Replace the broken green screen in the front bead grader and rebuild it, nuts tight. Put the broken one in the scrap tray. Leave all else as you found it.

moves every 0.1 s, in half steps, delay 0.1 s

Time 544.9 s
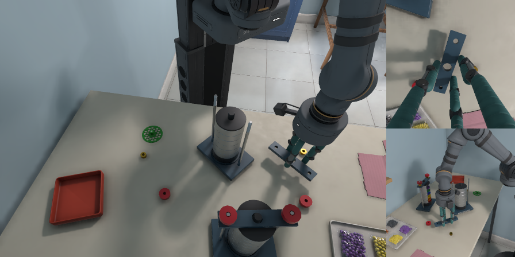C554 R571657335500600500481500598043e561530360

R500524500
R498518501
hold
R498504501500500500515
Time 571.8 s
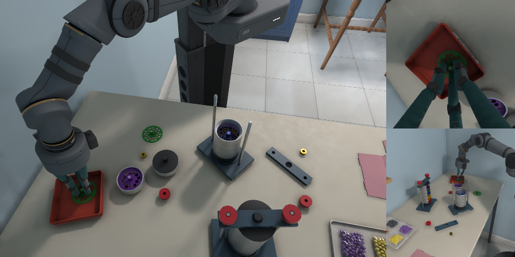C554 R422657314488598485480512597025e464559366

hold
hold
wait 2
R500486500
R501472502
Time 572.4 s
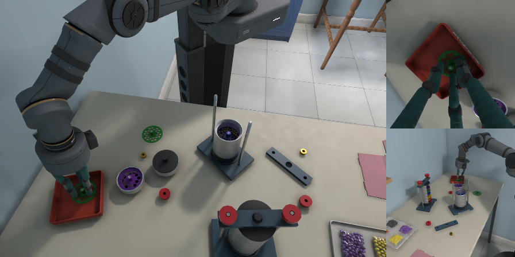C554 R422657314488598485480512597029e464558366

R507466508504500499500
R517468521509500494500
R532472539516500487500
R548476556522500480500
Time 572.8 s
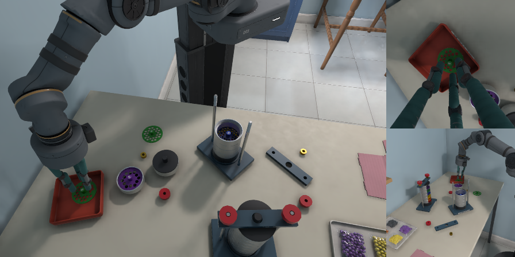C554 R426649318493599491481507598029e466553367

R556482566518500485500
R561484573510500492503
R567486579
R572486585
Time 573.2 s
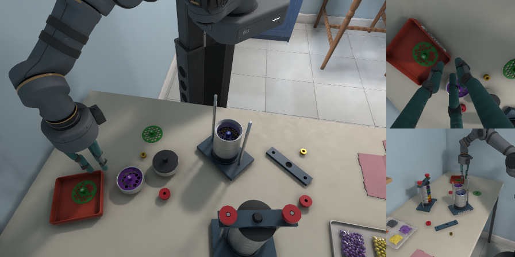C554 R439646334500600499481501598032e470539372

R573488587
R574490589
R572496585
R567502579
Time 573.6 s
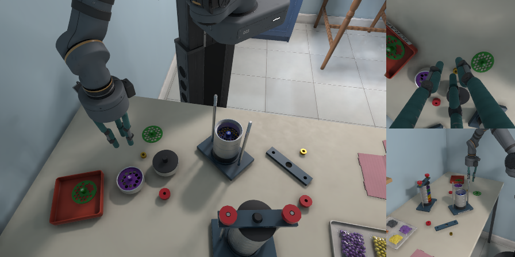C554 R455643352499600499481501598032e478523382

R558510565
R543518550
R525522531
R511524513
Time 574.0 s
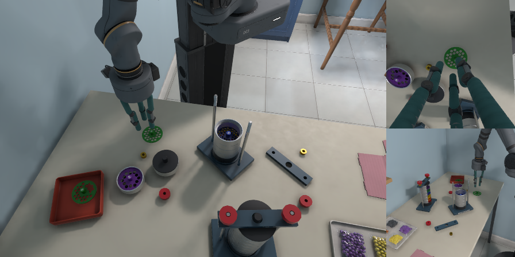C554 R464646363499600499481501598032e481520384

R504520505
hold
hold
R500502500
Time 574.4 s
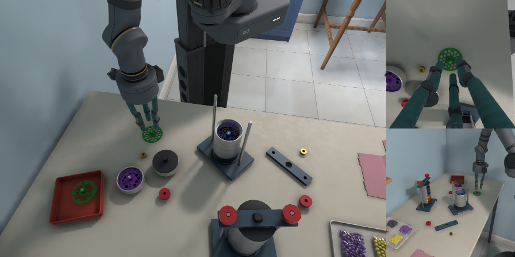C554 R464649364500600500481500598032e480521383

R501514497
R500526496
R500534496
R501536497
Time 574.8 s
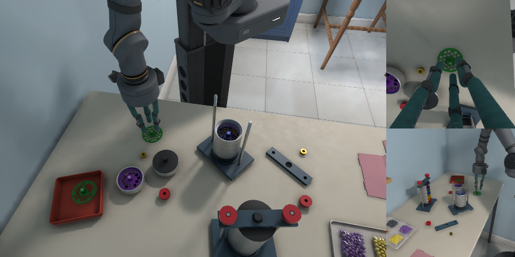C554 R465654364500600500481500598032e478525380

R502532499
R500526500
R499514498
R500504500
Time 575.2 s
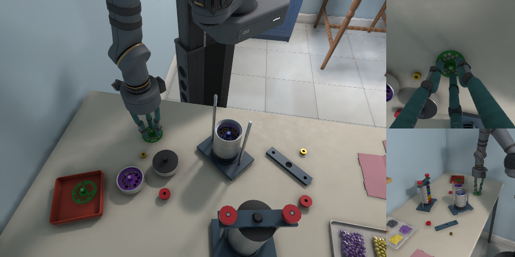C554 R465660363500600500481500598032e476529377

hold
R500498500500500500475
R500500500
hold
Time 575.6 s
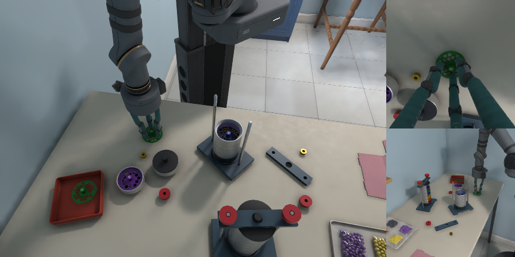C554 R465659363500600500481500598030e476529377

hold
hold
hold
hold
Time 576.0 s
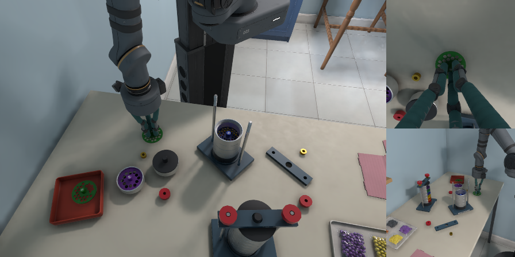C554 R465660364500600500481500598012e476529377

hold
hold
hold
R502486499
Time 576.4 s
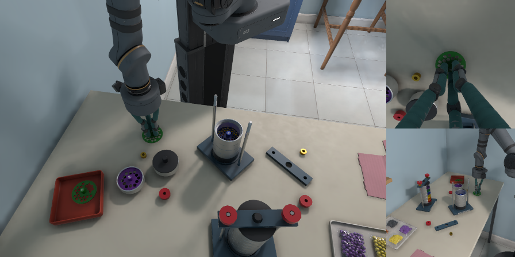C554 R465660363500600500481500598012e476529377

R507470497
R525456492
R540444486
R551428482
